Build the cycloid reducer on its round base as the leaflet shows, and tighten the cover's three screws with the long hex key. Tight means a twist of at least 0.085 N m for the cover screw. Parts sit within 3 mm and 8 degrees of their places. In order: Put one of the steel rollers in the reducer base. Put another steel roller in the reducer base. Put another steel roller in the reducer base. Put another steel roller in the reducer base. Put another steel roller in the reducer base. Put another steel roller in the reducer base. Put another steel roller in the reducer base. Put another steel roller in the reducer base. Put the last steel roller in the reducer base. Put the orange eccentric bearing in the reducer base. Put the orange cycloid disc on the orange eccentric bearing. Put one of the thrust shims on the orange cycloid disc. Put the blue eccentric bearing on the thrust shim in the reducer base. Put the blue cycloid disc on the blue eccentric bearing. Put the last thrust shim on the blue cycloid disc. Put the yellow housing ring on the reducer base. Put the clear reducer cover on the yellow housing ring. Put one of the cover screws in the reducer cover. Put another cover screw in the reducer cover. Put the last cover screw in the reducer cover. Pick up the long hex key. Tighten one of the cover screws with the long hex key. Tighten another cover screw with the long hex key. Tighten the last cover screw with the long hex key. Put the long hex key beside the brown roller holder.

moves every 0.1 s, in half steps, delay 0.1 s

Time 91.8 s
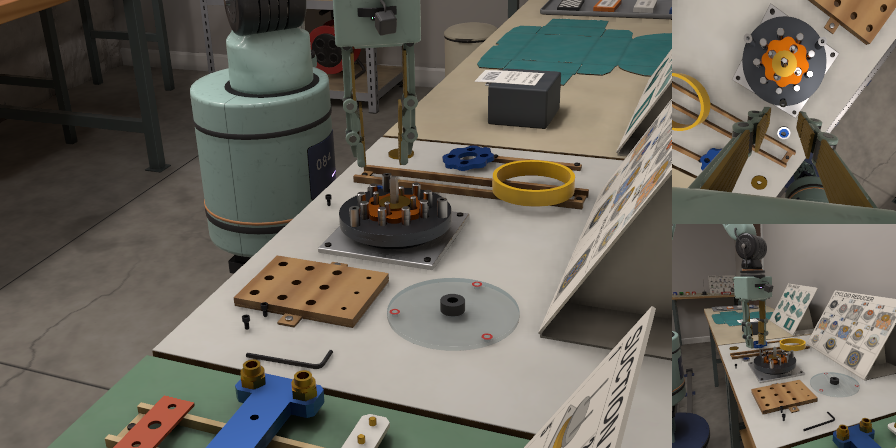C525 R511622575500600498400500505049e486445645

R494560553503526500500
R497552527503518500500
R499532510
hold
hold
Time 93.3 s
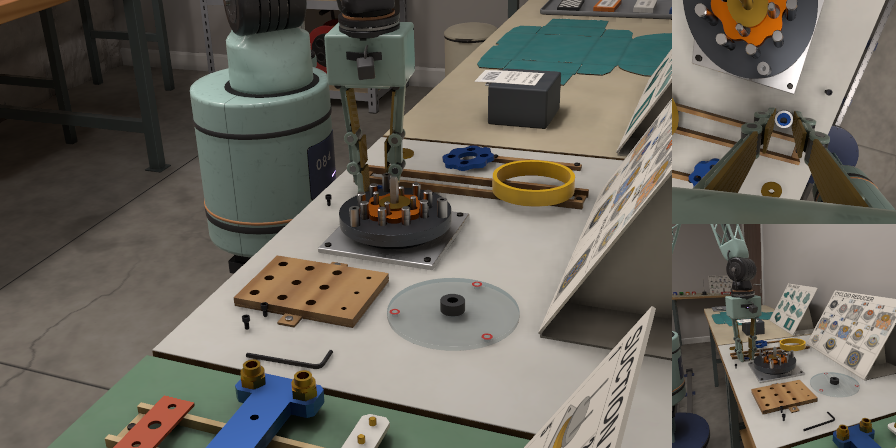C525 R510639586500600500404500528031e490450636

R500498500
R501486499
R501468499500494500500
R500444494500470500500
R501432487500444500500
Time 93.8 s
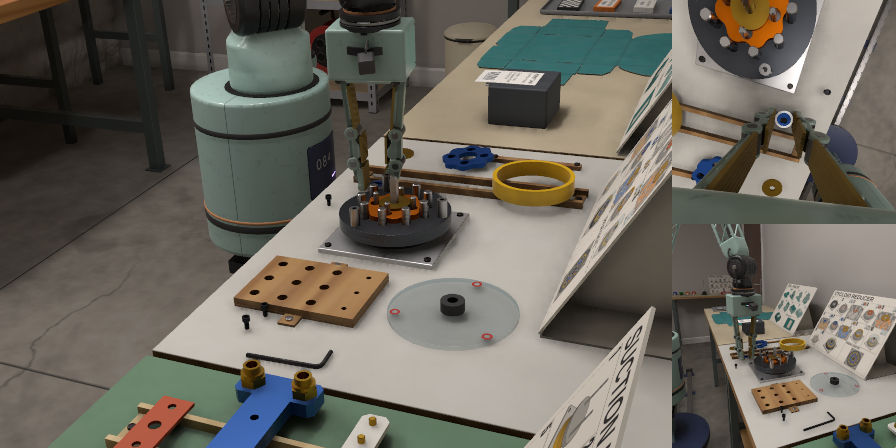C525 R510636586500600500404500527031e490448639

R502434477500428500500
R505446469501420501500
R506458464501416501500
R506466462500416500500
R506472459500418500500
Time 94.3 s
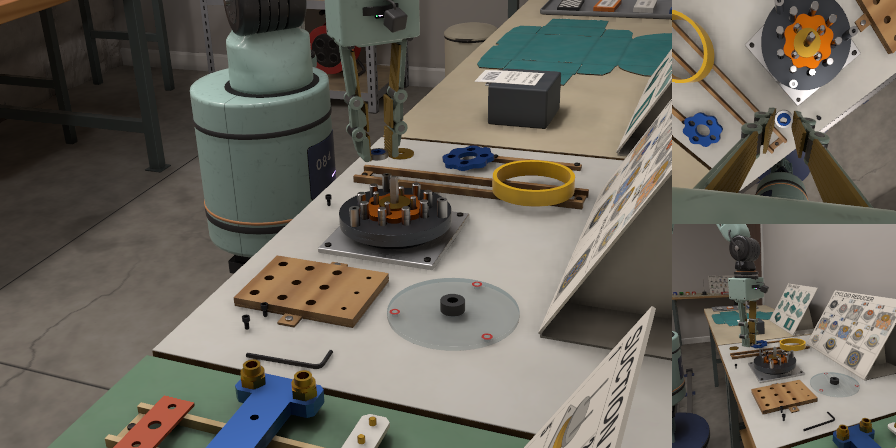C525 R511621580500600500406500465031e485443648

R506476459500418500500
R506482459500418500500
R506484459499418499500
R507488457499418499500
R506490456497416500500
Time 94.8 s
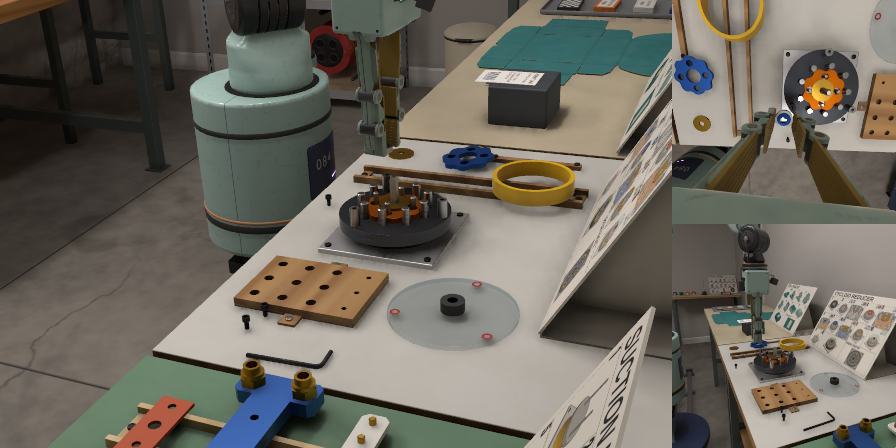C525 R512615570500600501455501411031e485445645

R506492456497418500500
R504494457499418499500
R506496459499418499500
R507498460499416499500
R506500462497416500500
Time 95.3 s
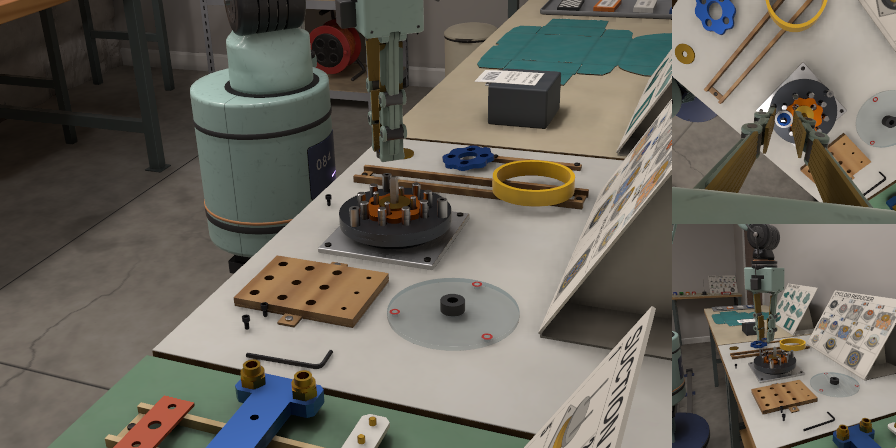C525 R513613559500600501529501404031e486448639

R505504463497416500500
R505506469499418499500
R504508476499422499500
R502510483499434499500
R501508490497462500500
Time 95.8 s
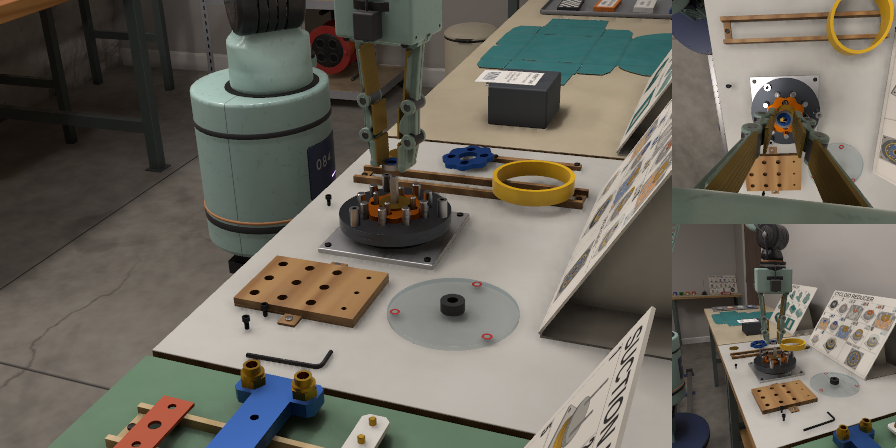C525 R515614550500600501586500449031e487451633

R500506497
hold
hold
hold
hold
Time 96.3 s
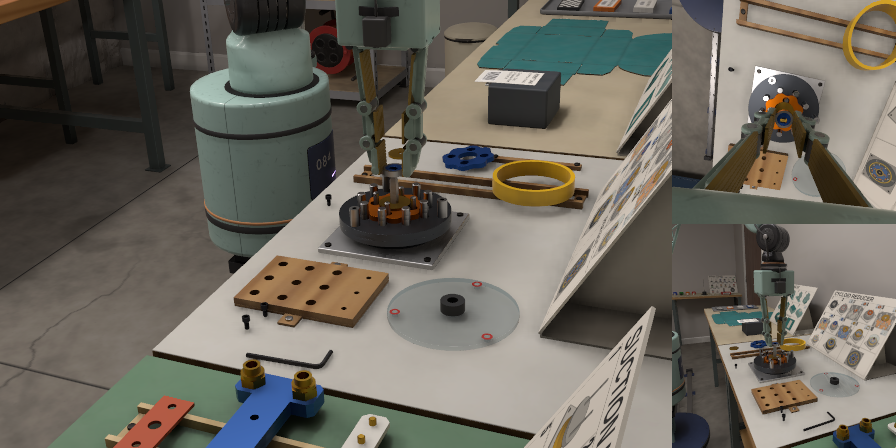C525 R515615549500600500593500464031e488452632

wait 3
R501502501500498500500
R501506501500496500500
R501514501
R500518500
R500524500
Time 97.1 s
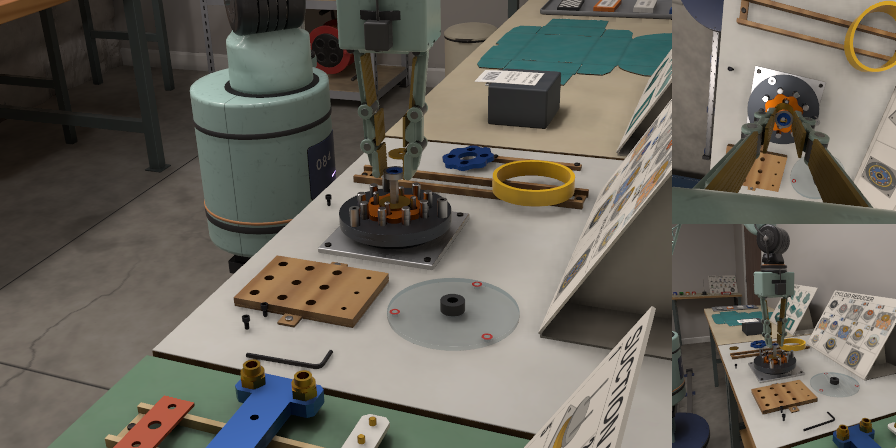C525 R515617549500600500594500466031e488452632

R500524500
R500524500
R500520500
R500514500
R500508500500500500514
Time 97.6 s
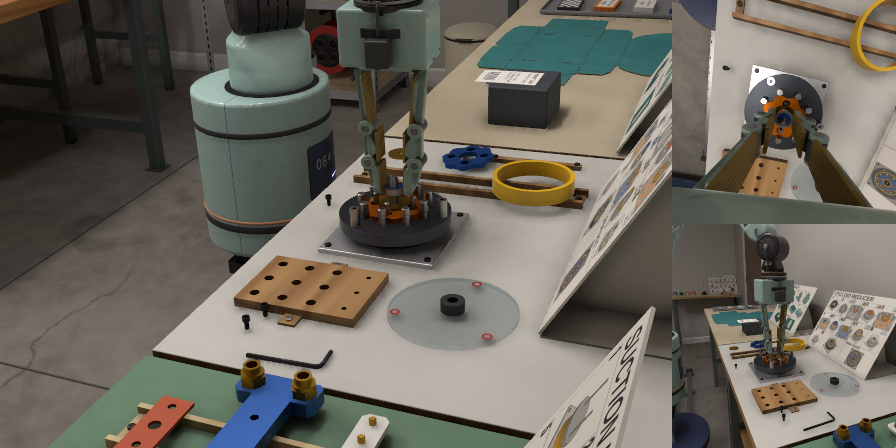C525 R515623549500600500594500465031e489454628

R500502500500500500508
hold
hold
hold
hold
R500494500
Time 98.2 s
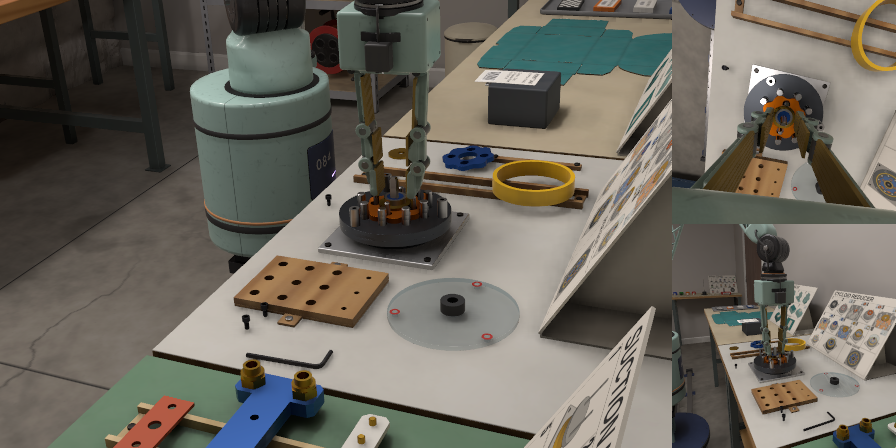C525 R515624549500600500594500465039e489455628

R502488504500502500540
R510476521500506497540
R522470543501510496540
R536472567501512496540
R545482584503512494540
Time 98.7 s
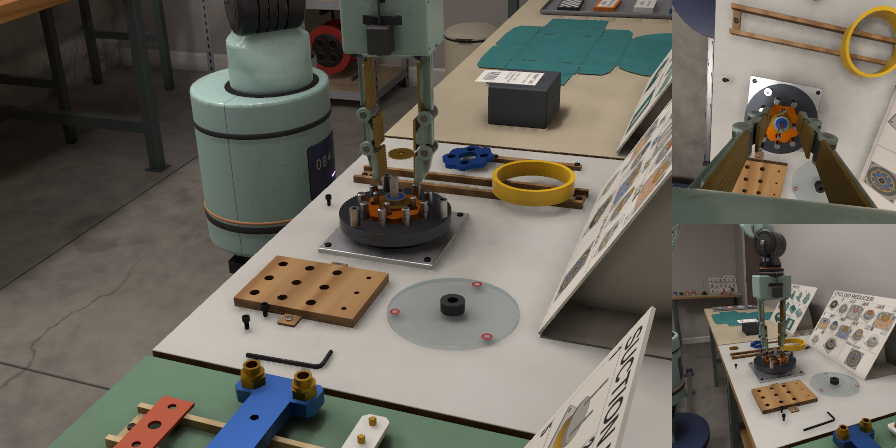C525 R518618555502600500592498461056e489452633

R549492596503514494537
R549496596503514494500
R552502596503514494500
R551506595505514494500
R551512595505514494500
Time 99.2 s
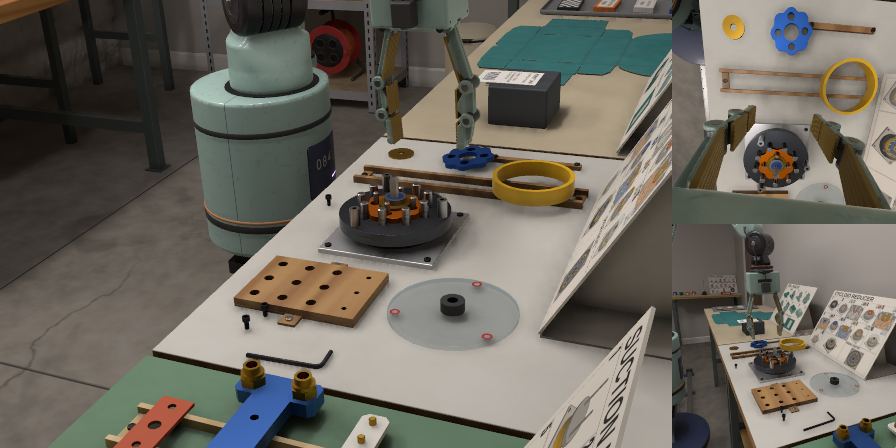C525 R531617579506600499586495449100e492444648

R549516593505512494500
R548522595504512496500
R548530592504514496500
R545544586504514496500
R540554577505514494500
